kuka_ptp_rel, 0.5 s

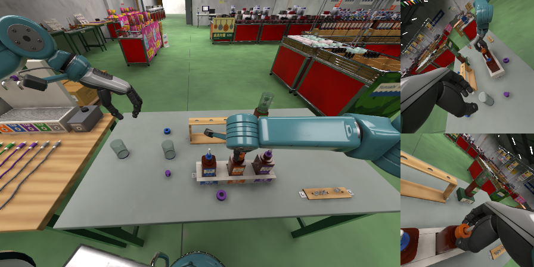R joints 98 18 -97 112 55 -104 120, 475 -63 947, 0 -1 -100, 89 -46 1, 32, tips 15 23 124, 24 69 125, 6 69 125. L joints 109 78 -81 111 112 -72 -21, 440 310 1092, -1 0 -100, -57 82 0, 26, tips 15 -26 125, 23 -67 125, 6 -67 125. Torso joints 283. Base. Head 12 45. Camera 157 17 1341, 70 15 -70, 21 -98 0

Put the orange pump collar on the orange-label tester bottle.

R: PTP_REL {A1 1.47, A2 17.09, A3 -1.89, A4 8.21, A5 -3.72, A6 35.74, A7 -48.27}
R: GRIP(40.3)
R: SET_thumb({thumb_x 0.0, thumb_y -5.3, thumb_z 0.4})
R: SET_index({index_x 0.2, index_y 4.5, index_z 0.2})
R: SET_middle({middle_x 0.0, middle_y 5.8, middle_z 0.3})
L: PTP_REL {A1 -0.04, A2 0.08, A3 -0.01, A4 -0.01, A5 0.03, A6 0.03, A7 -0.10}
